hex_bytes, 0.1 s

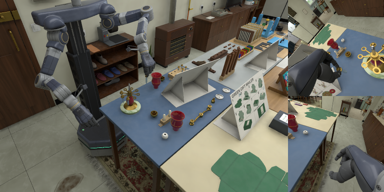R -274 764 720, 32 91 25, 60 1 -80, 24, tips 15 19 124, 15 74 125, 7 44 74, -10 40 66, -21 39 59. L 17 678 1078, 3 100 -1, -45 2 89, 2, tips 16 -34 124, 17 -57 125, 7 -45 62, -10 -42 56, -22 -42 51. Base. Camera 917, 0 63 78, 100 0 0

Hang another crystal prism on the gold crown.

800800800800800800BFC80080080080080080080080080080080080080080080090A7727FF800800800FFF800800800800800800800800800800800800800800800800800800
